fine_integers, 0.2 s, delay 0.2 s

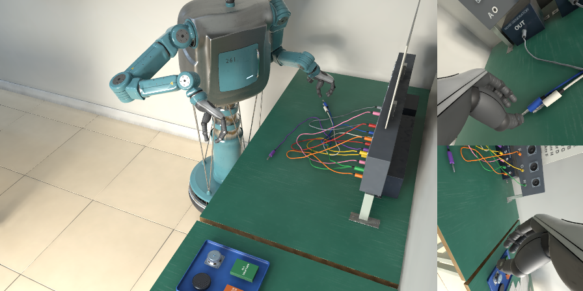R 485 -316 227, 38 -37 -85, 69 72 -1, 24, tips 15 27 124, 21 67 125, 4 66 125. L 249 414 53, -4 7 -100, -33 -94 -5, 24, tips 15 -27 125, 21 -66 126, 4 -66 125. Base. Camera 1545 -815 1114, -70 35 -62, 47 88 -4
48468,-31555,22670,9660,24230,-2870,2416,1499,2729,12440,2108,6666,12540,400,6624,12541,24891,41380,5307,-30390,5170,838,2444,1527,-2689,12466,2065,-6634,12565,385,-6634,12524,0,0,0

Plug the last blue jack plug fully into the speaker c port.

48461,-31555,22647,9660,24232,-2871,2424,1478,2716,12437,2109,6664,12550,403,6631,12538,24729,41704,3957,-30346,5460,812,1248,1627,-3889,12166,2065,-5734,12365,385,-6234,12424,0,-1,0
